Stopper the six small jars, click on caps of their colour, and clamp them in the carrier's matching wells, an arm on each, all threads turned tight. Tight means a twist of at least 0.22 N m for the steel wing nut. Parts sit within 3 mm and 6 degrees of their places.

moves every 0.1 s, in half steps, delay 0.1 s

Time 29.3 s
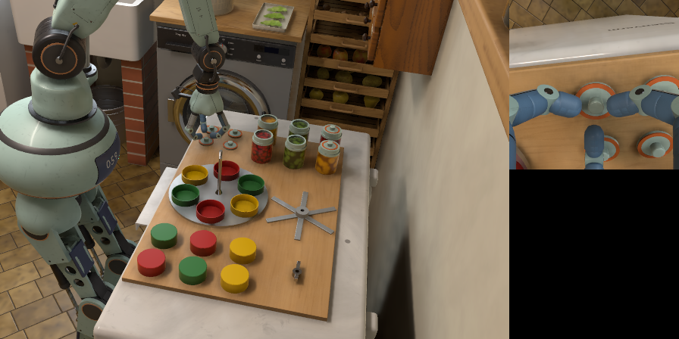C537 R482716579500600500572500569026t500479632i518510632m482510632e453571568

R500516500
R500510500i496498500m504498500
Rt500503500i496498500m504498500
Rt500503501i496498501m504498501
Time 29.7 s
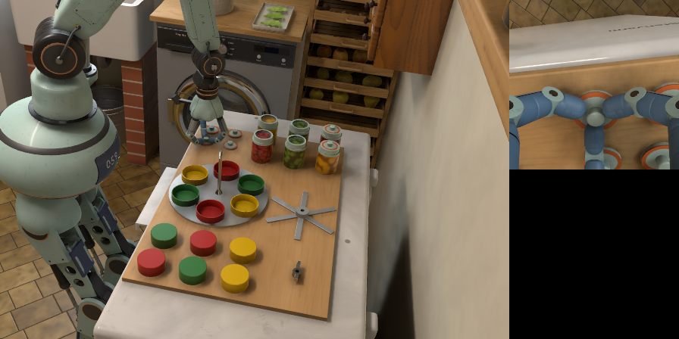C537 R482719579500600500572500569017t500483632i514508632m486508632e456574569

Rt500503501i496498501m499500501
Rt500504500i501501500
Rt500505500
Rt500500499i498499499m503499499
R500500500t500501498i493496497m507496497
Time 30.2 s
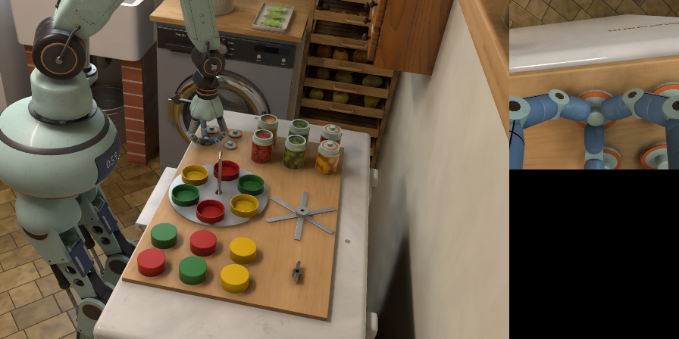C537 R482719579500600500572500569013t500488633i513508632m486508633e456574569

R506488499t500503497i490494494m510494494
R514472499i491495495m508495495
R538454495t500504498i493497496m506497496
R560444492
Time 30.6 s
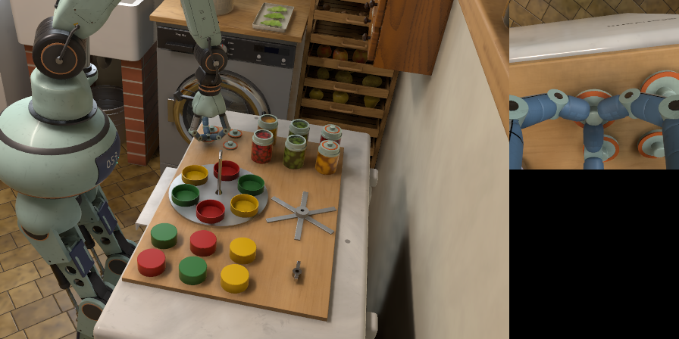C537 R484715578500600500572500569011t500487632i511506632m487506632e454572568

R576442490
R582442491
R585444492
R587448496m507497496
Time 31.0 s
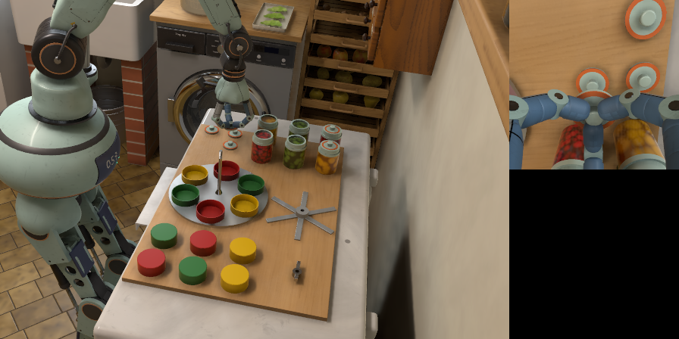C537 R501702576500600500572500569011t500487632i511506632m487507632e451569565

R590458499t500505497i492497495m508497495
R595468502
R598480507m509496494
R599486511t500505496i491496494
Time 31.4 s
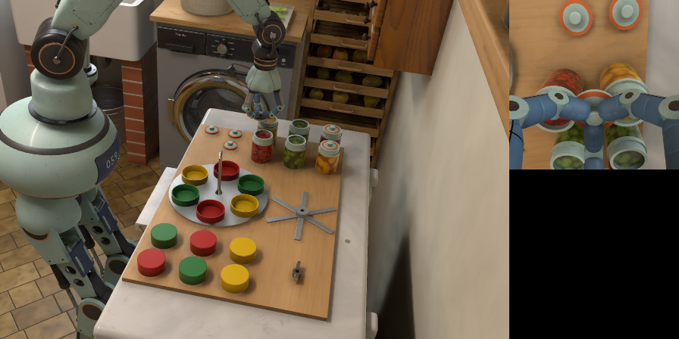C537 R522693576499600500572501569011t500487632i511506632m487507632e456573564

R598492514
R595494512501500498500
R577500511t500505497
R551504506
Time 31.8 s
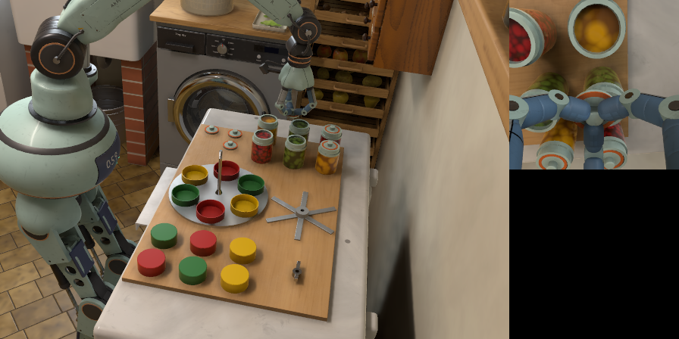C537 R543692579499600500572501569010t500488631i511506632m487507632e467585566

R525504502
hold
R500498500
hold
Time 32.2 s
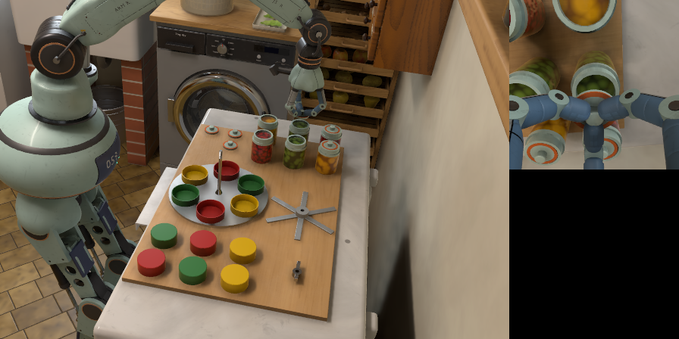C537 R547692580500600500572500569010t500488632i511506632m487507632e471590567

hold
hold
R500518502
R500534502
R500534502
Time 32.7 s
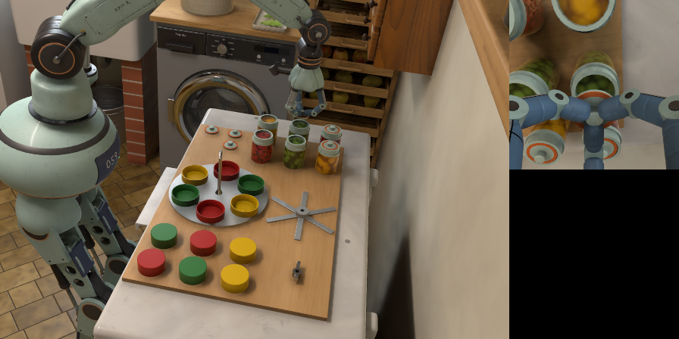C537 R548694580500600500572500569010t500488632i511506632m487507632e472590567

R500524500
R500516500
R498512500
R498510500
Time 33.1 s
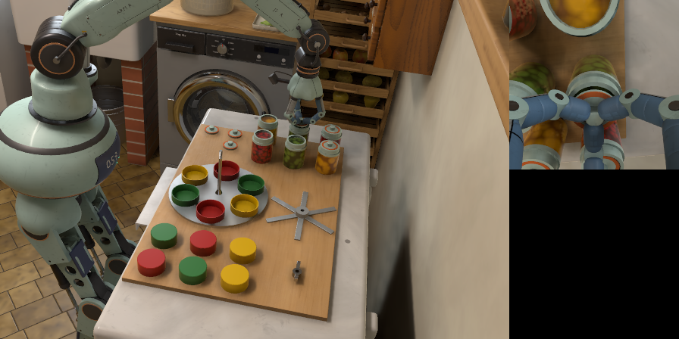C537 R548699580500600500572500569010t500488632i511506632m487507632e474593567

R500510500
hold
hold
Rt500503498i493497496m507497496
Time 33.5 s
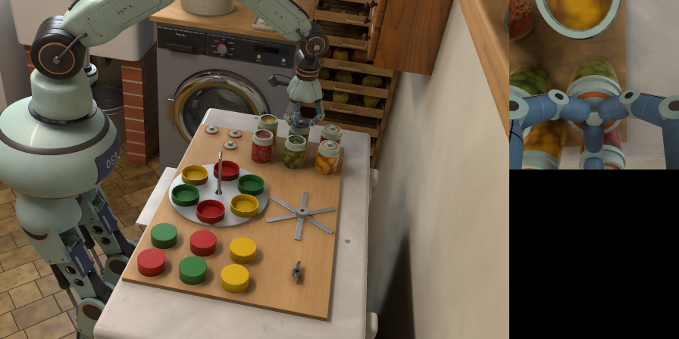C537 R547701580500600500572500569011t500487632i511506632m487507632e474594567

R500500500t500501500i497499499m503499499
Rt500499500i501500500m499500500
Rt500497500i503502500m497502500
Rt500495500i504503500m496502500
Rt500493500i506504500m495503500
Ri506504500m495504500
R500498500t500495501m495503501
